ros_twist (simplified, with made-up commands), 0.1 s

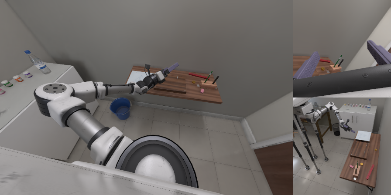R 775 -38 267, 69 -68 22, -60 -37 71, 110. Base. Camera 244 14 627, 60 11 -79, 18 -98 0

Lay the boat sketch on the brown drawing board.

twist: {linear: {x: -0.017, y: 0.252, z: -0.176}, angular: {x: -0.54, y: 1.00, z: 0.59}}
gripper: {position: 0.110}
cmd_vel: {linear: {x: 0.000, y: 0.000}, angular: {z: 0.00}}
